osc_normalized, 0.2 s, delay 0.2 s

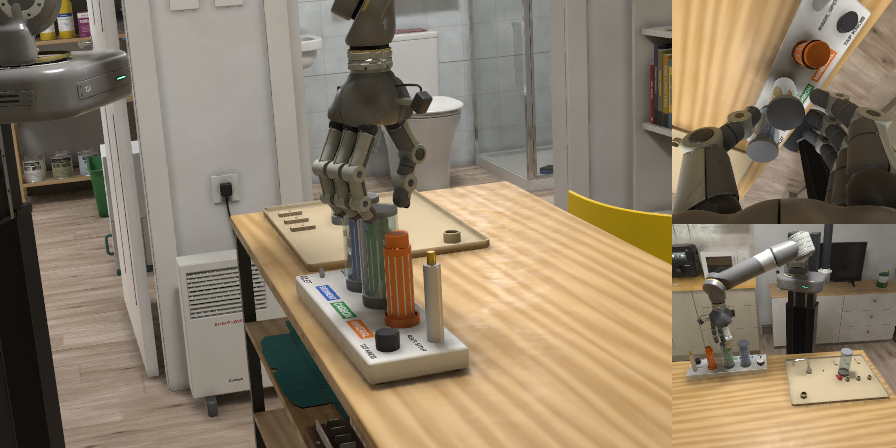R 639 -162 183, -1 -2 -100, -60 -80 2, 63, tips 0 -44 175, 30 42 178, 0 42 178, -30 41 178. Base. Camera 951 -1618 534, -24 94 -25, 97 23 -7

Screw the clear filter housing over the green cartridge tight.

[0.003, 0.000, 0.002, 0.001, -0.001, 0.665, 0.17, 0.000, 0.000, 0.000, 0.000, 0.000, 0.000, 0.000, 0.000, 0.000, 0.000, 0.000, 0.000, 0.000, 0.000, 0.000]
